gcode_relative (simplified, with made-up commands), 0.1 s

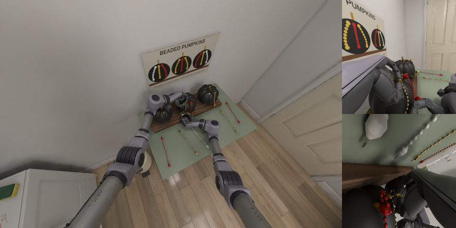R 624 -75 907, 77 60 19, -45 73 -51, 0, tips 13 36 108, 22 56 109, 5 45 63, -12 43 56, -28 40 51. L 663 -96 979, -7 -67 -74, -79 49 -38, 1, tips 15 -36 108, 22 -57 109, 5 -46 62, -12 -43 56, -28 -40 51. Base. Head 0 60. Camera 226 0 1592, 50 0 -87, 0 -100 0

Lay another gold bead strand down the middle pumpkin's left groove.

T1 G91 G1 X0.0 Y0.0 Z0.0 A0.0 B0.0 C0.0 S4.1
T1 M100 (thumb) 0.0 -8.1 3.0
T1 M100 (index) 1.0 8.1 2.0
T1 M100 (middle) 0.0 0.7 2.3
T1 M100 (ring) 0.1 1.4 1.4
T1 M100 (little) 1.0 -1.2 3.3
T2 G91 G1 X0.0 Y0.0 Z0.0 A0.0 B0.0 C0.0 S1.8
T2 M100 (index) 0.0 -1.0 -1.0
